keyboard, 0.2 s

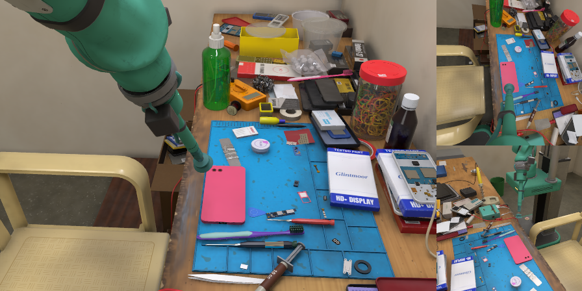R -23 409 534, 26 87 41, 96 -27 -4, 40. Camera 1297, 0 57 82, 100 0 0

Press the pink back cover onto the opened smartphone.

> a6 r11 s9 i3 l2
